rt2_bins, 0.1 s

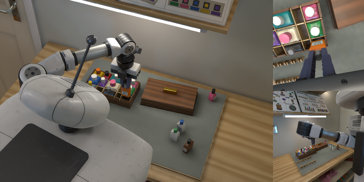R 679 156 136, 0 0 -100, 15 -99 0, 14. Base. Camera -230 -414 1303, 58 33 -75, 51 -86 1

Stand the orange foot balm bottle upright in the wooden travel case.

0 128 128 121 128 128 128 255 128 128 128
